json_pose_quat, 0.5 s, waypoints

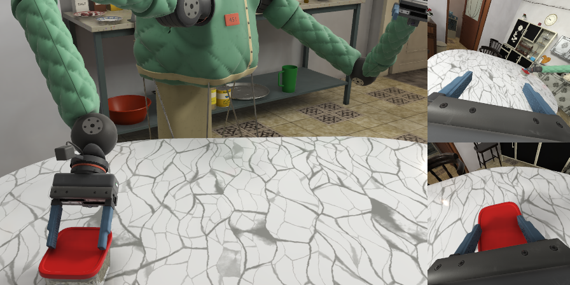R 565 -1027 81, 46 -62 -63, -80 -60 0, 78. L 773 -1 342, 32 -93 -17, -92 -35 19, 110. Camera 1174 -1390 570, -58 70 -41, 77 63 -1
{"right": {"position": [0.565, -1.027, 0.081], "rotation": [0.193, 0.808, -0.404, 0.384], "gripper": 0.078}, "left": {"position": [0.773, -0.001, 0.342], "rotation": [0.426, 0.661, -0.382, 0.486], "gripper": 0.110}}

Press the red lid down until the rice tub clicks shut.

{"right": {"position": [0.559, -1.021, 0.113], "rotation": [0.186, 0.815, -0.407, 0.370]}, "left": {"position": [0.775, -0.005, 0.341], "rotation": [0.425, 0.662, -0.382, 0.485]}}
